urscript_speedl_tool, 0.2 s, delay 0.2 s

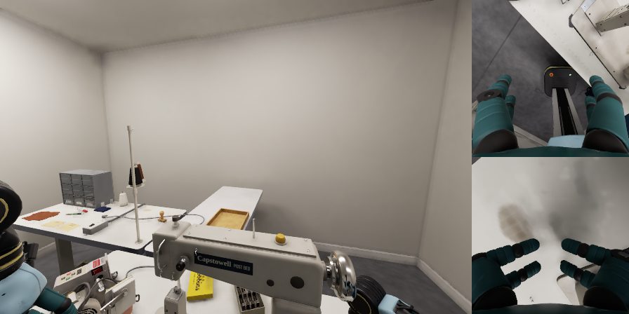R 308 597 344, 1 100 0, -66 0 -75, 26, tips 19 -21 109, 19 21 109, -19 21 109, -19 -21 109. L -305 303 181, 0 100 0, 88 0 48, 112, tips 19 66 131, 19 -66 131, -19 -66 131, -19 66 131. Base. Head -29 7. Camera 628, 0 13 99, 100 0 0

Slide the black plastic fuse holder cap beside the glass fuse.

speedl(in_tool([-0.012, 0.009, 0.000, 0.00, 0.00, 0.00]), a=5) # right
rq_move(196) # right
set_thumb([0.000, 0.000, 0.000]) # right
set_index([0.000, 0.000, 0.000]) # right
set_middle([0.000, 0.000, 0.000]) # right
set_ring([0.000, 0.000, 0.000]) # right
speedl(in_tool([0.002, -0.001, 0.001, 0.00, 0.00, 0.00]), a=5) # left
rq_move(0) # left
set_thumb([0.000, 0.000, 0.000]) # left
set_index([0.000, 0.000, 0.000]) # left
set_middle([0.000, 0.000, 0.000]) # left
set_ring([0.000, 0.000, 0.000]) # left
set_base([0.000, 0.000, 0.00])
set_head([0.00, 0.00])
